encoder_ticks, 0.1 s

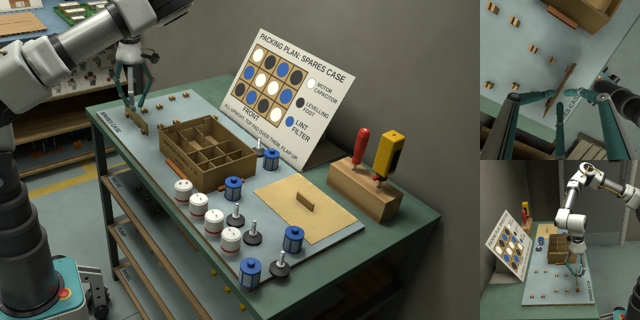R joints 122 6 -115 100 -64 67 73, 400 120 84, -1 0 -100, -99 -17 1, 22, tips 0 -17 200, 15 8 199, -15 9 199. Torso joints 299. Base. Camera 111 -1102 764, 39 72 -57, 90 -44 7
3437,2115,744,3182,1322,2806,2873,22,0,-17,200,15,8,199,-15,9,199,299,0,0,2048

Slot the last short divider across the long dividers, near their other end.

3434,2112,738,3185,1313,2795,2885,22,0,-17,200,15,8,199,-15,9,199,299,0,0,2048
